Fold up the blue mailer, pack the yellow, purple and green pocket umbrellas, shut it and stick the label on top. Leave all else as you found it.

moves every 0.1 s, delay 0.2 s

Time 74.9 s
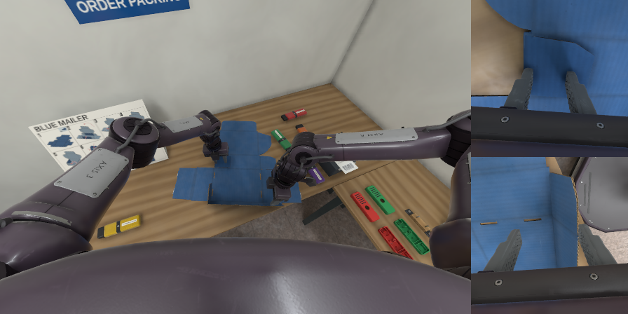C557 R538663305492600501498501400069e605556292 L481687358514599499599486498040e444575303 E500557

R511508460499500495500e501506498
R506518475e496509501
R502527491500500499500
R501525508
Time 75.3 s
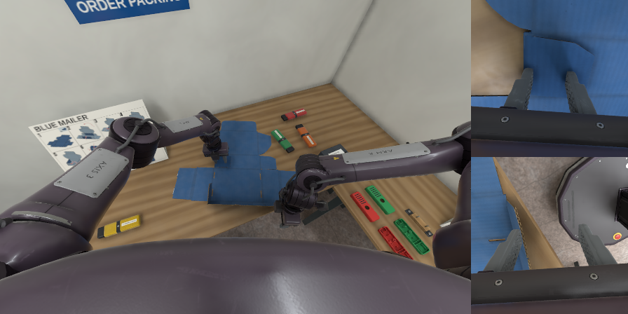C557 R544666286499600500498500400069e608558288 L481687358514599499599486498040e444575303 E500557

R500518520
R497509529
R492503534
R483501532
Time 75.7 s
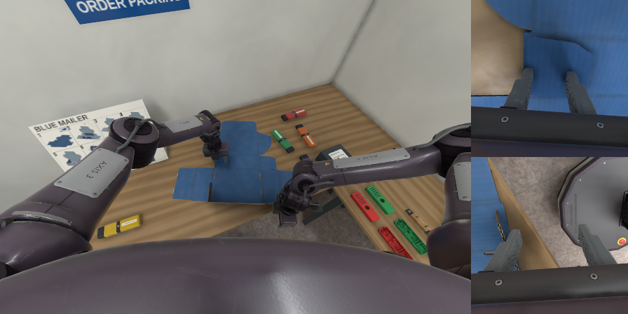C557 R544675291500600500498500400069e606563289 L481687358514599499599486498040e444575303 E500557

R474500526
R466499516e469503520
R462500506
R466500499
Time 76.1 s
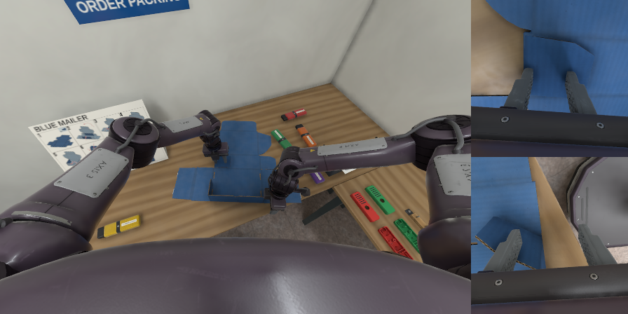C557 R536676304500600500498500400070e598564295 L481687358514599499599486498040e444575303 E500557

R473500496
R485500496
hold
hold
